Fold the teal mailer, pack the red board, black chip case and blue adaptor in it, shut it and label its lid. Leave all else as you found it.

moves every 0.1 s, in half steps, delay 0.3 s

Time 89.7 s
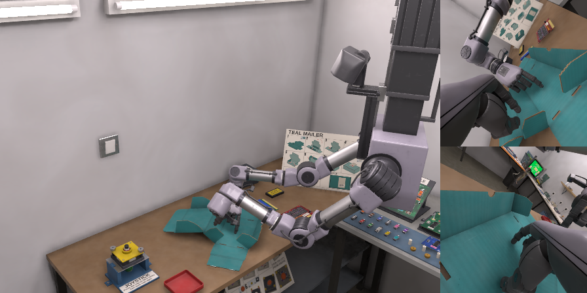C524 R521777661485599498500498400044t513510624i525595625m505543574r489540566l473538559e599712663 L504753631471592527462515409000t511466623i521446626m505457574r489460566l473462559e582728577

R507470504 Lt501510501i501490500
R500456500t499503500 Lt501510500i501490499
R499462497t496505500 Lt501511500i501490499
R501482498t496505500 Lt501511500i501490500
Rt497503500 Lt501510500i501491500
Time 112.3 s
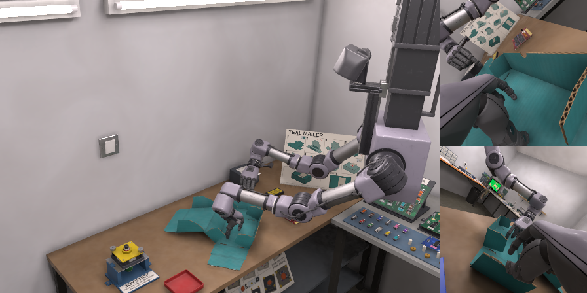C524 R542760701488592462473460412002t516536623i522564625m505543574r489540566l473537559e623724706 L521777648489599510443502418043t516493624i524415625m505456566r488459559l472461553e584715601

R518526555497500501500t499492502 Lt499492500i499509500m500500502r500500501l500500501
R515542540495500502500 Lt500488500i499511500m500499498r500499498l500499499
R511550526492500502500 Lt500489500m500500497l500500498
R508552511493500501500 Lt499490500i499509500m500500497r500499497l500499498
R504546500496500500500 Lt499492500i499508500m500500497r500499498l500499498
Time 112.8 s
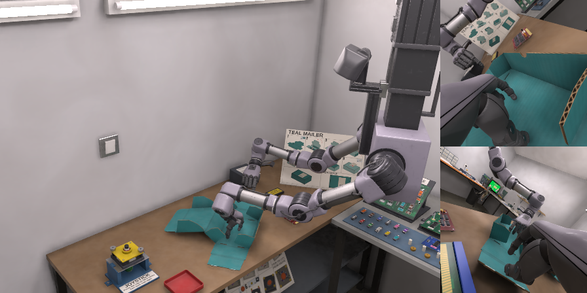C524 R545763712488591460473458413007t515531624i522564625m505543574r489540566l473537559e623720712 L521777648489599509443501418042t516492624i524415625m505456569r489459561l473462556e584715601

R504530493 Lm500499498
Lt499493500i499507500
Lt499495500i499506500m500500501r500501501l500501500
Li500505501m500501503r500501502l500501501
R504502500500500500500 Lt500497501i500503501m500501504r500501503l500501502
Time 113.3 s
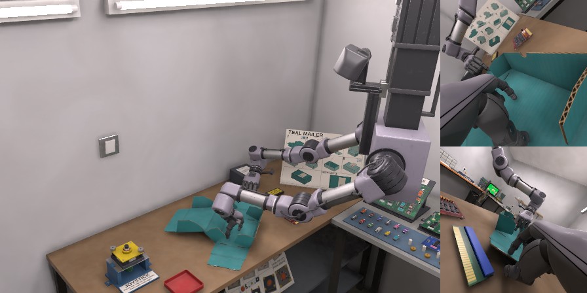C524 R546775714487588455474453416009t515529625i522564625m505543574r489540566l473537559e613708714 L521777648489599509443501418043t516492624i524415625m505456564r488457557l472460552e584715601

R504504493 Lm500500504r500501503l500501503
R500506482 Lt499498501i500502501m500500503r500501503l500501503
R499506472 Lt499496500i500504500m500500503r500501503
R496500469 Lt499492500i499508500m500500501r500500501
R499496468 Lt499490500i499510500m500500497r500499498l500499498
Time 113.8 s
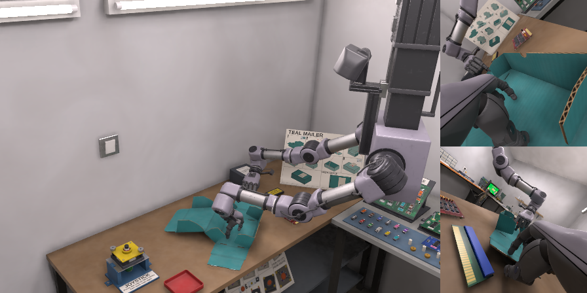C524 R546775713487588455474453415009t515529625i522564625m505543574r489540566l473537559e613709714 L521777648489599510443502418043t516493624i524415625m505456569r488459561l473462555e584715601

R497490467 Lt499492500i499508500m500500497r500500497
R498482470 Lt499494500i499506500m500500497r500500497
R499474477 Lt500495501i500505501l500500499
R501466478 Lt500496501i500504501m500500501r500499500
R499458477t501500500 Li500503501r500500502l500500501
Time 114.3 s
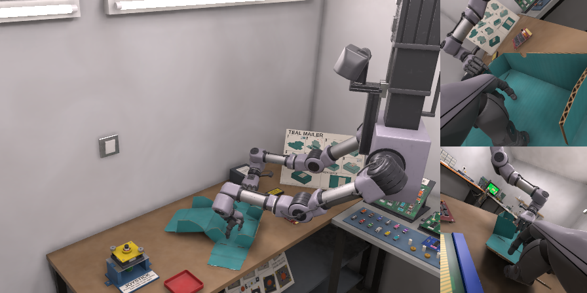C524 R543773705487589455474454415010t515529625i522564625m505543574r489540566l473537559e618718709 L521777648489599510443502418043t516493624i524415625m505456568r488459560l473461554e584715601

R498454470 Lt499496500i500503500m500500503r500500503l500501502
R495452463t501502499 Lt499493500i499506500m500500501
R493456458 Lt499492500i499507500m500500499r500500499l500500499
R492460451t501503499 Lt499494501i499506501
R490466442t500503499 Lt499495501i499504501l500499499
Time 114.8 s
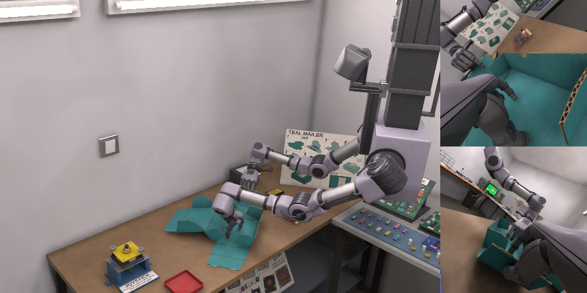C524 R542762698487589456474454415012t515527625i522564625m505543574r489540566l473537559e623724706 L521777648489599510443501418043t516493624i524415625m505456569r489459561l473462555e584715601

R489474440t500504499 Lt499496501l500500501
R489484440 Lm500500501r500500501
R489490440 Lt499492500i499508500
R493496458 Lt499489500i499510500m500500499r500499499l500499499
Rt501502500 Lm500500497r500499497l500499498
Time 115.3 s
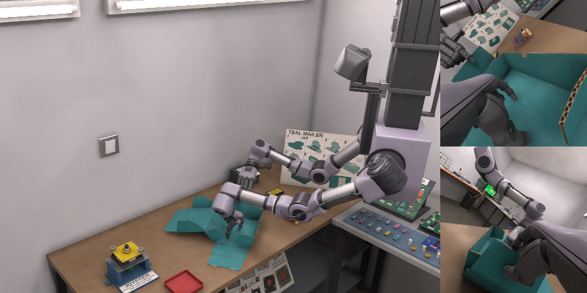C524 R538752683487589455474454415010t515528624i522564625m505543574r489540566l473537559e622727698 L521777648489599509443501418042t516493624i524415625m505456568r488459560l473461555e584715601

Lt499491500i499510500
Li499509500m500500497r500499497l500499498
L505502498500500500500t499492500i499508500m500499498
Rt500501500 Lm500499499l500500499
Lr500500501
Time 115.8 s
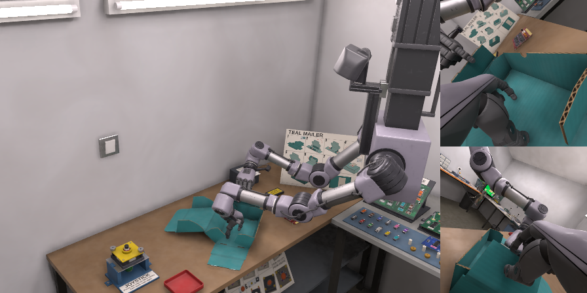C524 R536751676487588455474453415009t515530624i522564625m505543574r489540566l473537559e620728692 L521777648489599509443501418042t516492624i524415625m505456566r488458558l472461553e584715601

Rt500500501
R501502498
hold
L500500500
Rt500499500 Lm500500501
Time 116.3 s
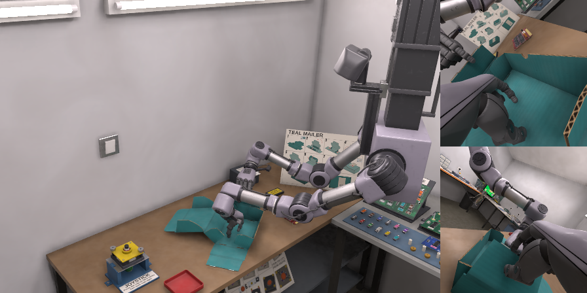C524 R536751676487588455474453416009t515530624i522564625m505543574r489540566l473537559e620728692 L521777648489599509443501418031t515485624i523423625m505455564r488457557l472460552e584716601

hold
hold
R501502503
R507494522503500499500t499495500i500503500 Lt500501500i500499500m500500501r500501501l500500501
R512484545t500491499i501507500 L503502499t500505500i500495500m500501504r500502504l500501504
R514470555505500498500t500487499i501510500 L505508498501500498500t500508500i501492500m500501508r500502507l500501505
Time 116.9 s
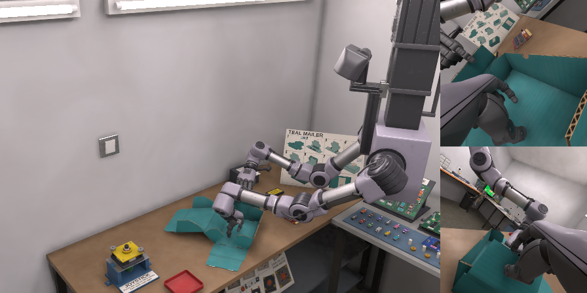C524 R537751676487588455474453416009t515530625i522564625m505543574r489540566l473537559e621728692 L521777648489599509443501418031t515484624i523423625m505455565r488457558l472460552e584715601

R514458555508500498500t500489499i501510500 L508512498501502498500t501508500i501492500m500501508r500502507l500501505
R514458555514500496500t500494500 L507500495t501507500i501493500l500501504
R517468554514500494500t500499500 L505480496t501508500r500500502
R512482533509500496500 L501450498t500504500
L500432500t500501500i500501500
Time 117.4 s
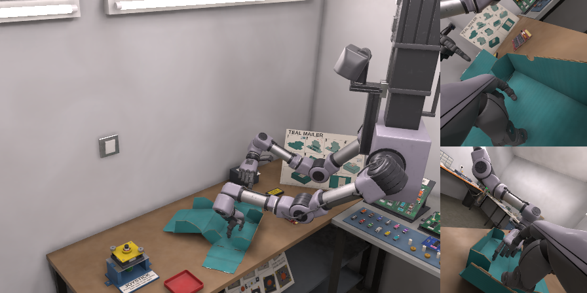C524 R540743689488591460473459413028t515516624i523575625m505543574r489540566l473537559e622726700 L522777648489599510442502418039t514489624i524415625m505457573r489460565l473462558e584716601

L501454498t500499500
L500484500t500498500
hold
hold
hold
